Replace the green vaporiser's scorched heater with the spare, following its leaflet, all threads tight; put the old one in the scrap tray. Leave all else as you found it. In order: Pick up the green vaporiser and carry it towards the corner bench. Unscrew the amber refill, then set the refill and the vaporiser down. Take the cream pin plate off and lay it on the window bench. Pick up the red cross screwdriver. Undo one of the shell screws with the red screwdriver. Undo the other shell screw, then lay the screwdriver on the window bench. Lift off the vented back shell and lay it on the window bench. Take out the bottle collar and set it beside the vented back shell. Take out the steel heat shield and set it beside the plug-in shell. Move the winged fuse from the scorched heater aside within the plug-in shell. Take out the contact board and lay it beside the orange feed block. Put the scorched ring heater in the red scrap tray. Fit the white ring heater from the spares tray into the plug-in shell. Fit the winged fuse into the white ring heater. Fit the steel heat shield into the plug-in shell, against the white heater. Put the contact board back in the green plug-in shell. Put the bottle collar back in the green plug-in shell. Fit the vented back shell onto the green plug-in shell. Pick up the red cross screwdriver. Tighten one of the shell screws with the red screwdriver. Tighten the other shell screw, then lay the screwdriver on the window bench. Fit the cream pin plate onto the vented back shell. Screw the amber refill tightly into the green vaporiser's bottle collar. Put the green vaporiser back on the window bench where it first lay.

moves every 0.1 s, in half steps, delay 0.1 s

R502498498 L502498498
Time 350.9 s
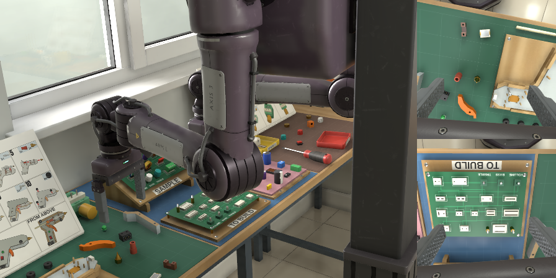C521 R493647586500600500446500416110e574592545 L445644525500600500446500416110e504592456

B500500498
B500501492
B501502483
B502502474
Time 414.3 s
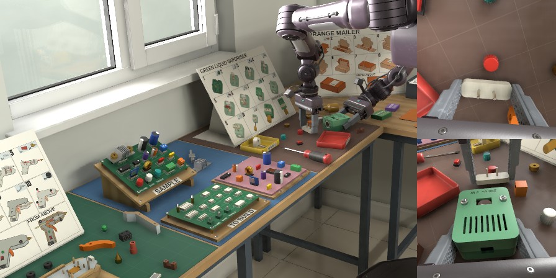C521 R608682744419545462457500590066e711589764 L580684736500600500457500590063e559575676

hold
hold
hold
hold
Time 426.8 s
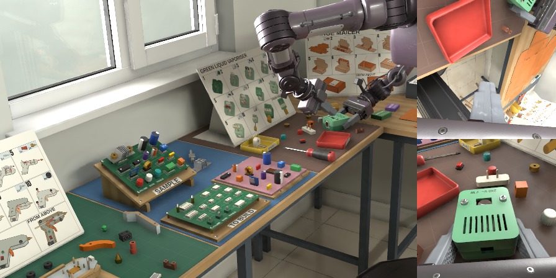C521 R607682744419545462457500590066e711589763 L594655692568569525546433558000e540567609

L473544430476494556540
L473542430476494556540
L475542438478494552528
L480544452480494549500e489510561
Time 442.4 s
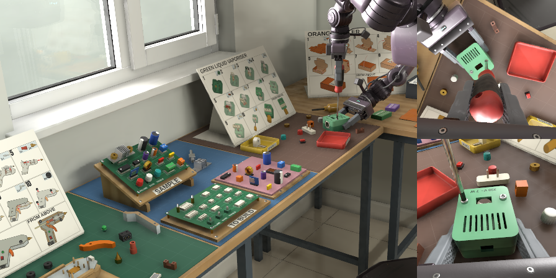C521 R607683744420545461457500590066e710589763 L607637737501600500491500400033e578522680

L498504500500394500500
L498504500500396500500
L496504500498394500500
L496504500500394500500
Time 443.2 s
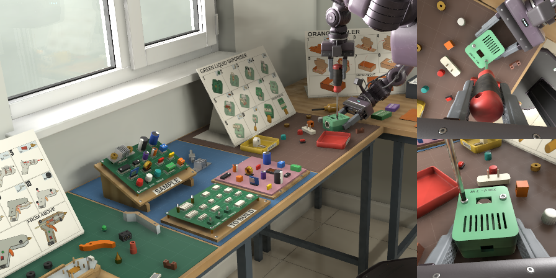C521 R607683744420545461457500590066e710589763 L606637738501600500599499490033e568536680

L496504496500394500500
L496504494500396502500e490526501
L496504494498396500500
L496504496498396500500
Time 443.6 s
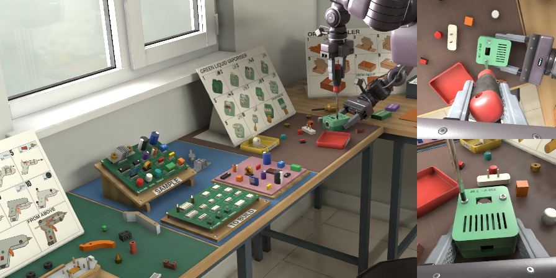C521 R607683744420545461457500590066e710589763 L605637737501600500577499564033e565541680

L496504494498396500500e496516502
L497504492500396500500e502496500
L499504492500398502500e500500500
L500504494498398502500e502502502
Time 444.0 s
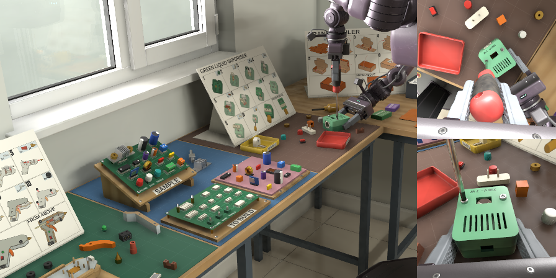C521 R607683744420545461457500590066e710589763 L604637737501600500510500600033e564542679

L498504494498398500500e500506502
L500504494500398500500e500500500
L501504492500396500500e498506500
L502504494500396500500e502502502
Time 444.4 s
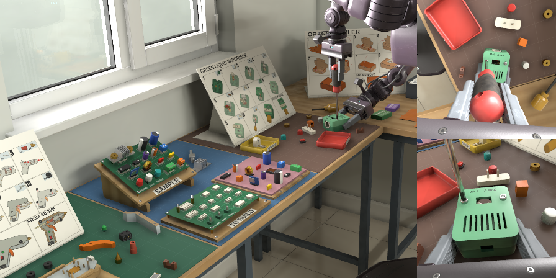C521 R607683744419545462457500590066e710589763 L605637736501600500437501577033e564542679

L502504494498398500500e504504504
L502504496498400500500e506500504
L502504496500398500500
L502504496500404502500e498518504
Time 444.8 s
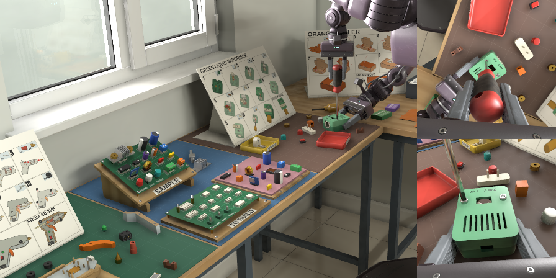C521 R607683744419545462457500590066e711589763 L605637736501600500401501510033e564542679

L500504496500442500500
L500504496500480500500
hold
hold
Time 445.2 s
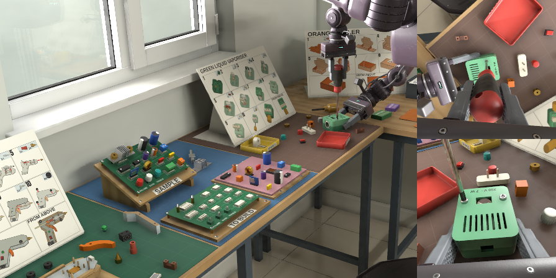C521 R607683744419545462457500590066e711589763 L606637736501600500401501484033e564544679

L498494496e506490502
L498488496500508500500e510474501
L498488498500544500500e514466501
L498494498500582500500e516468501
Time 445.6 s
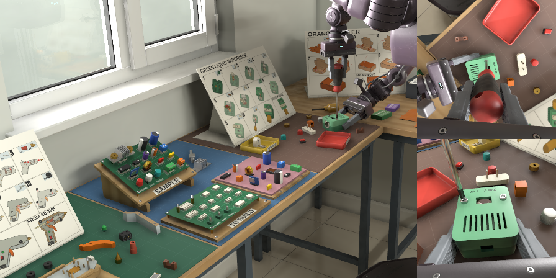C521 R607683744419545462457501590066e711589763 L605635736501600500400501499033e565539679

L496496498502598500500
L496498498502600500500
L496498498500600500500
L498498500500602500500
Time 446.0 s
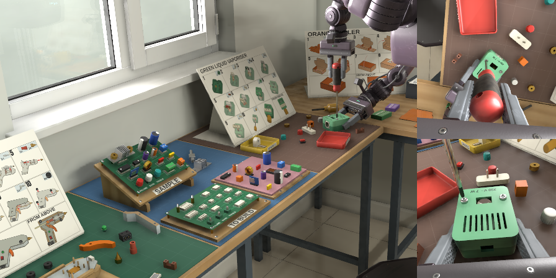C521 R607683744419545462457501590066e711589763 L605635736501600499427501569033e568533679

L498498502502602498500
L498498502502600500500
L498498500502600500500e524474504
L500498500502602500500
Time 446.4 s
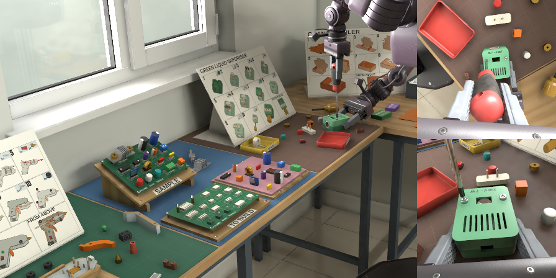C521 R607683744419545462457501590066e711589763 L604635737501600500497500600033e572528679

L500498500502602500500
L500498500502602500500e530474504
L502498500500602500500
L502496500500600500500
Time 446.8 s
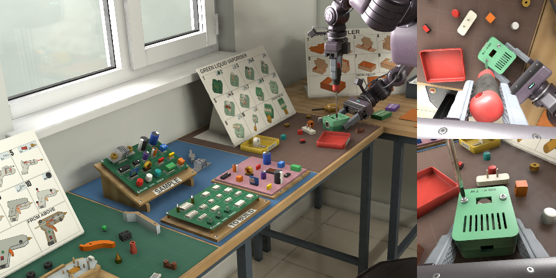C521 R607683744419545462457501590066e711589763 L604635737500600500569500572033e578522679

L502498500502600498500e520490504
L502498498502600498500e508500503
L502498496500602500500e500506504
L502498498500602500500e504502506
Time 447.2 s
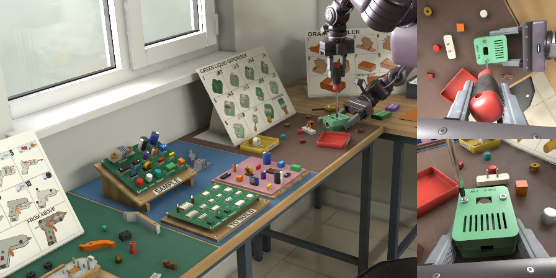C521 R607683744419545462457501590066e711589763 L605635738501600500600499503033e580520679

L504498498502602500500e506500504
L504498496502600500500e500504502
L502498494500600498500e502502502
L502498494500602498500e504500502
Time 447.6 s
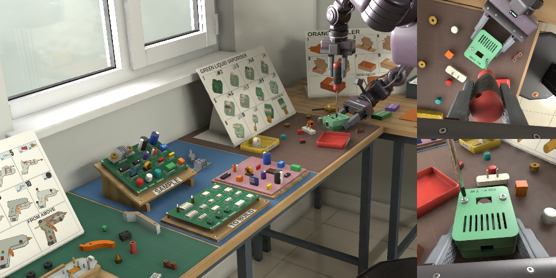C521 R607683744419545462457501590066e711589763 L606635738501600499573499432033e581520680

L502498494502602500500e500502502
L503498492502602500500e504500502
L501498492500602500500e504500502
L498498494500600500500e500504502
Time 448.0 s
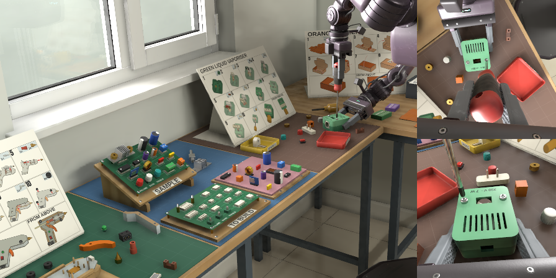C521 R607683744419545462457501590066e711589763 L606635737501600500503500400033e581519679

L498498494500600500500
L498498494502594500500
L500498496502558500500
L500498496500520500500
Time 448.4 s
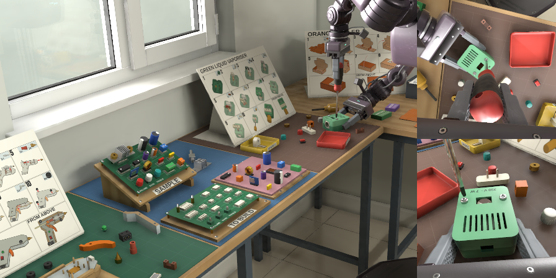C521 R607683744419545462457501590066e711589763 L606635736500600500443500418033e584516679

hold
hold
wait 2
L500498496
L498498494
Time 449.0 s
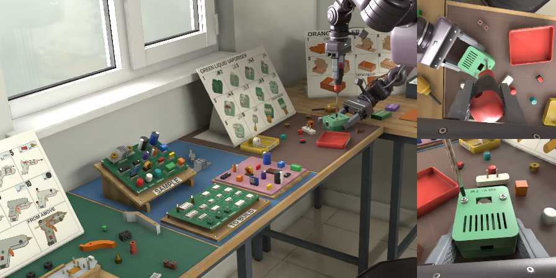C521 R607683744419545462457501590066e711589763 L606635736500600500442500419033e585516679

hold
hold
hold
L500504498
L502508498
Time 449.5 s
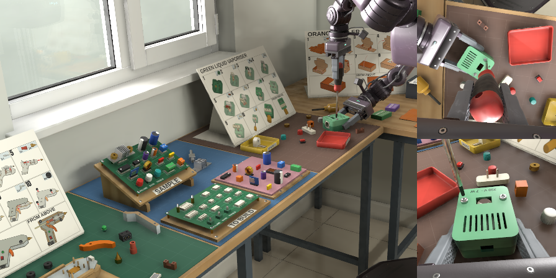C521 R607683744419545462457501590066e711589763 L606635736500600500442500419033e584516679

L502510498
L502512498500494498500
L502512498500458498500
L502512498502418500500
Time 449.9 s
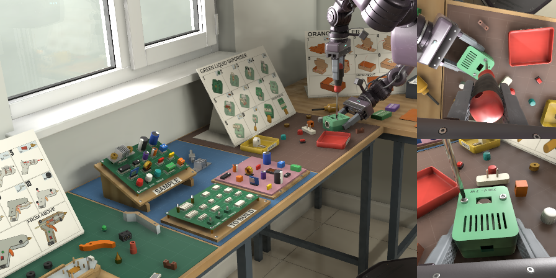C521 R607683744419545462458500591066e710589763 L606636736500600499454499411033e584518680

L500512500502400498500
L498512500502398498500
L498512502502398500500
L498512502502396500500
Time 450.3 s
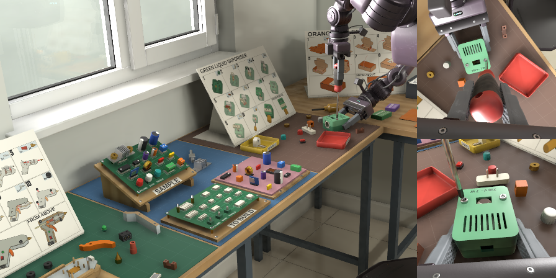C521 R607683744419545462458500591066e710589763 L606636737500600499528499404033e577524680

L496512502502396500500
L496512500502396500500
L494512500502396502500
L494512500502398502500
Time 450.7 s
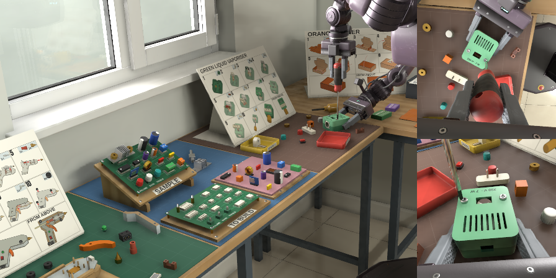C521 R607683744419545462458500591066e710589763 L606636738501600499588498453033e571531681

L494512498502398502500
L492512497502396502500
L492512495500396502500e484532501
L492512495500396502500e488530501
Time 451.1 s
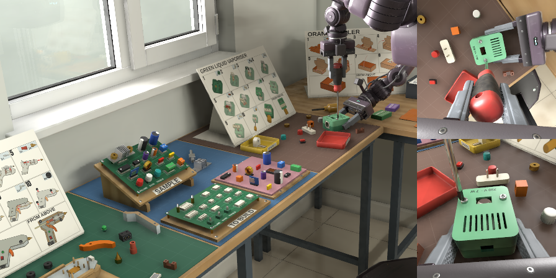C521 R607683744419545462458500591066e710589763 L605636738502600499598498520033e568537680

L494512494500398504500e488532501
L495512492500398504500e490528501
L495512492500396502500e496514502
L495512492498396502500e500508502
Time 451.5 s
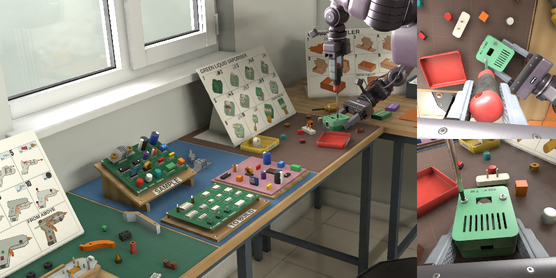C521 R607683744419545462458500591066e710589763 L605636738502600500547499588033e564542679

L497512492498398502500e504504504
L497512490498398502500e502508504
L499512490498396502500e502506504
L499512490498396502500e502508504
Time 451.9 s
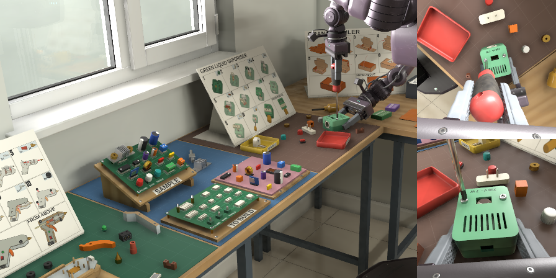C521 R607683744419545462458500591066e710589763 L604636737501600500471500596033e564541679

L501512490498398502500e504504504
L501512490498398500500e502510504
L503512492498396500500e502508504
L503512492498396500500e502508504
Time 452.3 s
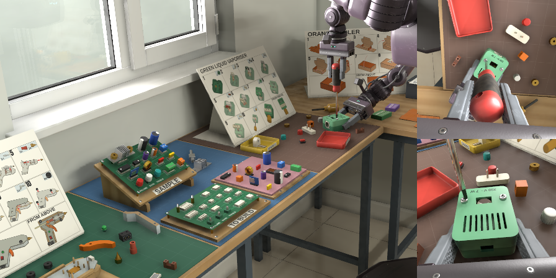C521 R607683744419545462458500591066e710589763 L605636736501600500411500546033e564541679

L505512492498398500500e502508504
L504512494498406500500e500514504
L502512494498440498500e498518504
L500512494500478498500e498512502
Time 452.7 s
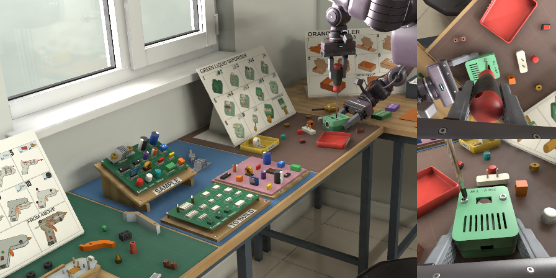C521 R607683744419545462457500591066e710589763 L605636736500600500401500484033e564542679

hold
hold
L500504496
L500498496500508500500
L498498496500546500500
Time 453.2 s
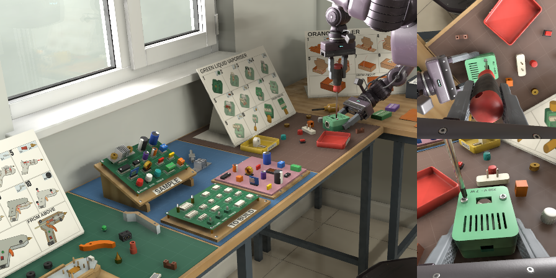C521 R607683744419545462457501590066e711589763 L605636736500600500401500483033e564542679

L498498496500588498500
L496496496500604500500e512472501
L496496498502606500500
L498498500502608500500e518468501
